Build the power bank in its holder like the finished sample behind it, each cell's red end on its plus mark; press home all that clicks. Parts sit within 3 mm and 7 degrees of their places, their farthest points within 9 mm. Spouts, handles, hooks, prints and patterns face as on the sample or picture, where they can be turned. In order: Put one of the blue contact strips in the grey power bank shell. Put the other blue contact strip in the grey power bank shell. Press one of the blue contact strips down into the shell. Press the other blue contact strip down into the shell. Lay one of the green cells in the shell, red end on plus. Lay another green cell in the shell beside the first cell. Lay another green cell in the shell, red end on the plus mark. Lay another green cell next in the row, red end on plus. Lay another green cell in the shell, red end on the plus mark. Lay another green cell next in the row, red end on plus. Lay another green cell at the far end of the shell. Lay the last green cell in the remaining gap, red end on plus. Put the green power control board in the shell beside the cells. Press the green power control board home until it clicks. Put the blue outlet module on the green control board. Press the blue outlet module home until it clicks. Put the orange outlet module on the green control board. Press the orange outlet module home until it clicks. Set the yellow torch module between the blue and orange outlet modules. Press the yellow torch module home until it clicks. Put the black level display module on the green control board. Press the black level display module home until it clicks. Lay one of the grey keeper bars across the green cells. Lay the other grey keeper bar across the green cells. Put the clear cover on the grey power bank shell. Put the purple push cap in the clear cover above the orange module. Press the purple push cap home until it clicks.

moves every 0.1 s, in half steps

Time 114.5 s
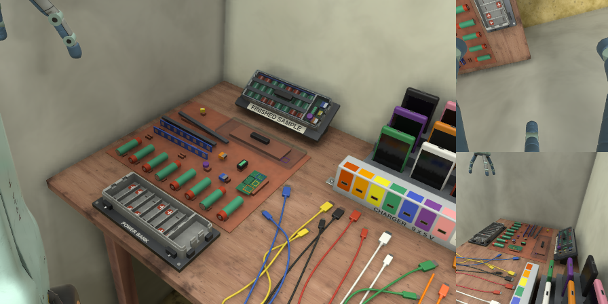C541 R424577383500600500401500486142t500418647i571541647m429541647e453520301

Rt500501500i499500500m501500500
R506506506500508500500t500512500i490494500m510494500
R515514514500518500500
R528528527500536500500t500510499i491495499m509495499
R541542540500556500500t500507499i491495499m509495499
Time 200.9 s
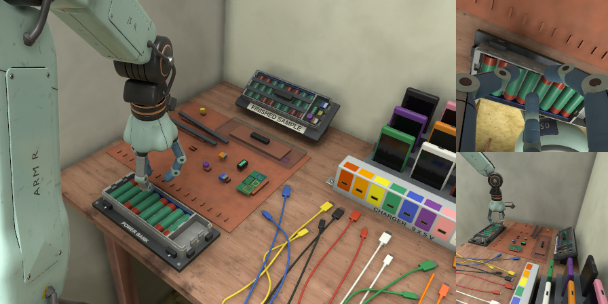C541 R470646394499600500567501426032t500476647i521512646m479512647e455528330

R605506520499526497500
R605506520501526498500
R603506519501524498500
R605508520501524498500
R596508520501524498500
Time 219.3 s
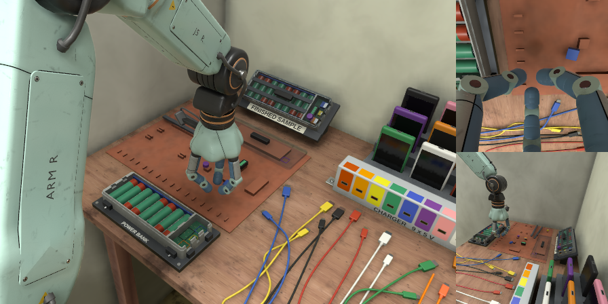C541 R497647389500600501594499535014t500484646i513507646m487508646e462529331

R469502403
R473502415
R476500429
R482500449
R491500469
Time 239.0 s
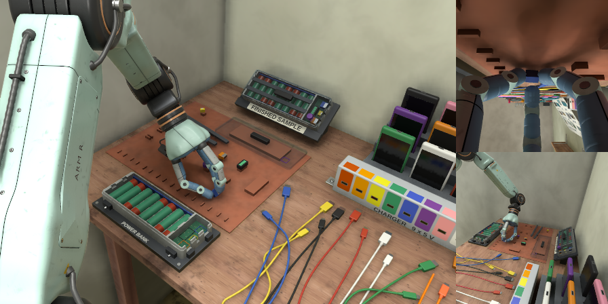C541 R497657399555571456582465545013t500484647i513508647m489507645e456552362

R497504501
R499504502499500497500
hold
hold
hold
Rt500501500i499498499
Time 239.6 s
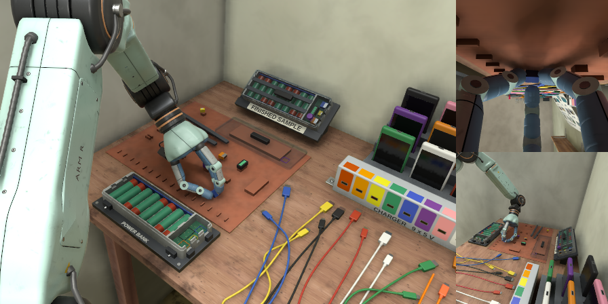C541 R497657399556570455581464546013t500484646i513508647m489507645e455554364

Rt500501500i499500500
Rt500498500i502501500m498501500
Rt500495500i504502500m496502500
Rt500493500i506502500m494503501
Rt500493500i505502499m494503501
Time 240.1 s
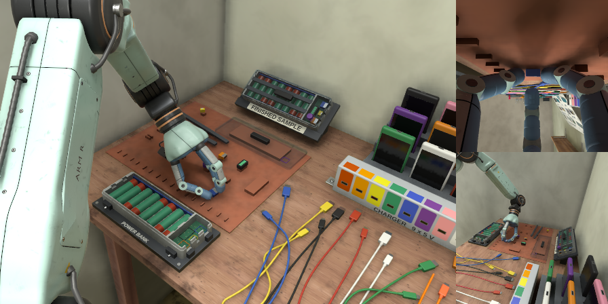C541 R497657399556570455581464546021t500481646i517511647m485509646e455554364

Rt500493501
Rt500493502i502500500m497502501
R498498499501500503500
R498492499505500508500
R501486498510500514500t500499501i499500500
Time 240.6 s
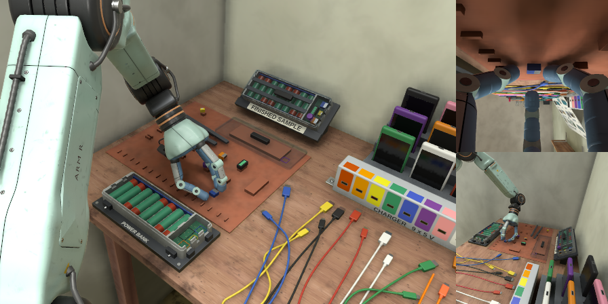C541 R496656399554573457582466545030t500475647i520511647m481511647e456552363

R503480499513498517500
R503482499507488526500t500503500
R503488499499470535500
R503494499494454541500t500501500
R503496502492444542500
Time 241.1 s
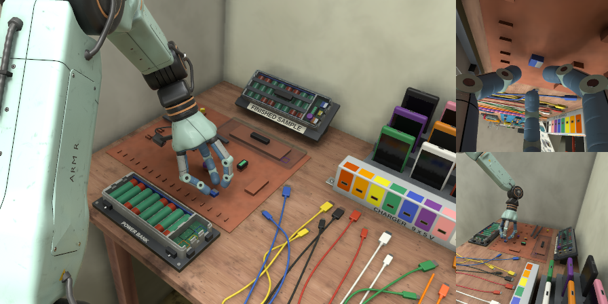C541 R497653399538587469575490565028t500478647i519511647m481511647e459543354

R503498502494440541500
R504498500495438539500
R504496500497434538500
R504498500501434536500
R503498502503434533500
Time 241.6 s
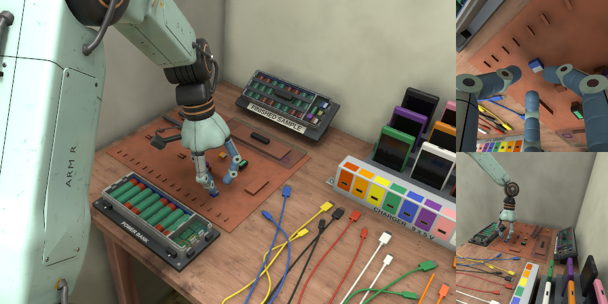C541 R497653400519597485525510596028t500478647i519511647m481511647e462538346

R504498500506432532500
R504498500508434529500
R503498499510442522500
R502498501510452518500
R502500501507464511500
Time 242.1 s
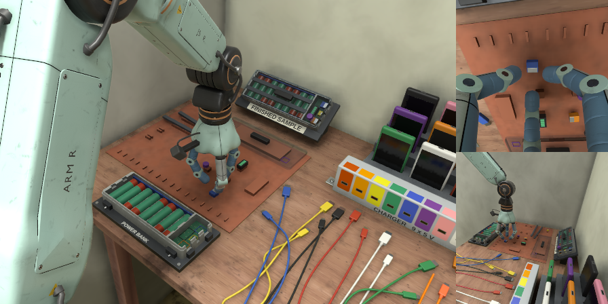C541 R497652401502600499472502596028t500478647i519511647m481511647e465535342

R502500501504478505500
R500500500
hold
hold
hold
R503510499501508503500
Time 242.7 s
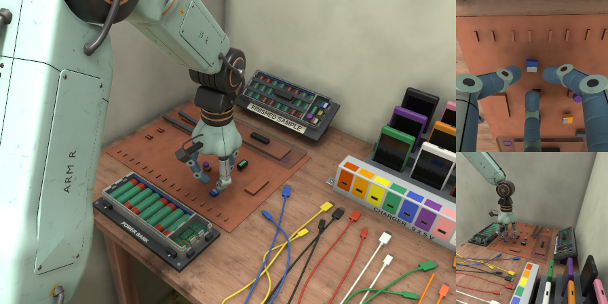C541 R497653401501600500466500594028t500478647i519511647m481511647e465535341

R503520499501514503500
R502526501500512500500
R499526502500504500500
R500518500
hold
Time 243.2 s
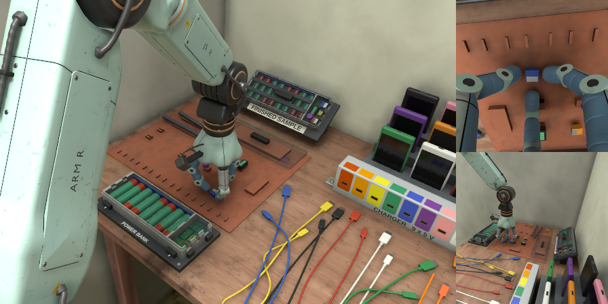C541 R498658401500600500472500596028t500478647i519511647m481511647e467537344

R500500500
hold
Rt500506500i496497500m504497500
hold
Rt500506500i496497500m505497500
Rt500505500i496497500m505497500
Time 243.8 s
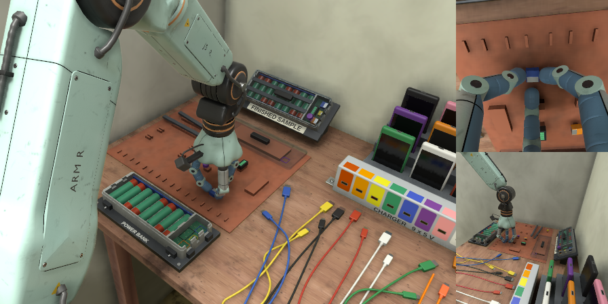C541 R498658401500600500472500596017t500484647i515509647m485508647e467537344

Rt500502499i498499499m502499499
Ri498499499
Rm500500499
R500490500i499498499
R500476500500502500500
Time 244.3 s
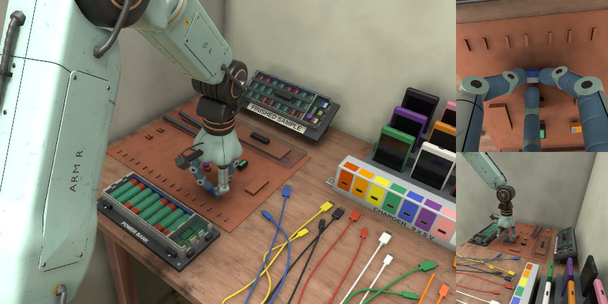C541 R498658401500600500472500596015t500485646i514509647m487507646e467537344

R499458494500508500500
R496450483500518500500
R489460460500546500500
R484478438500574500500
R481492425500590500500
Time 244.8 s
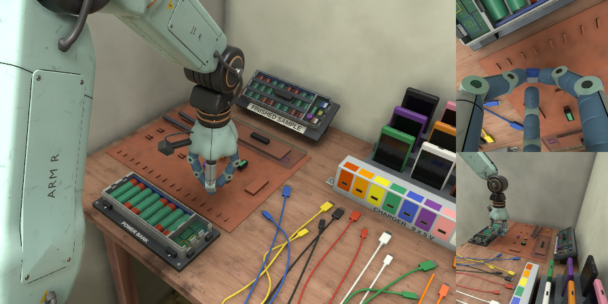C541 R495647391500600501514499599015t500484646i514509646m487507646e462530334

R480500422499594502500
R480502422499596502500
R480502422499594502500
R482502430499584502500
R486500442500570500500
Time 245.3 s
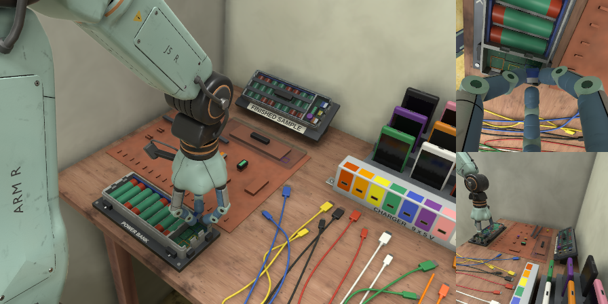C541 R490648370499600501584500555015t500484646i514509646m487507646e456524320

R489500460498550499500
R493502474497532501500
R497502486499516502500
R500500496
hold
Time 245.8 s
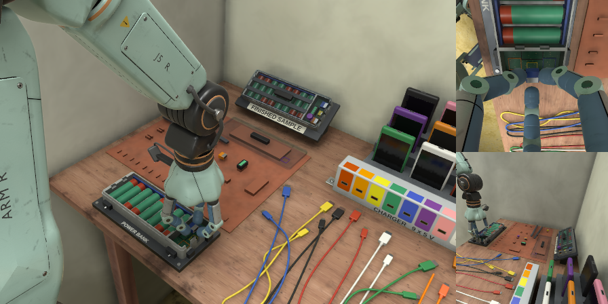C541 R489648365499600501593500536015t500484646i514509646m487507646e454523316

hold
R499508502
R499514502
R500518500500502500500
R500518500
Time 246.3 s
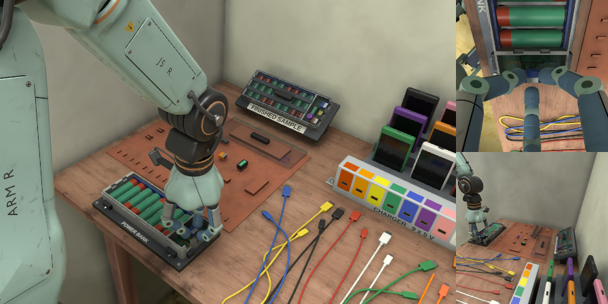C541 R489651365499600501593500536015t500484646i514509646m487507646e455523318

R500516500
R500514500
R500508500
hold
hold
Rt500501500
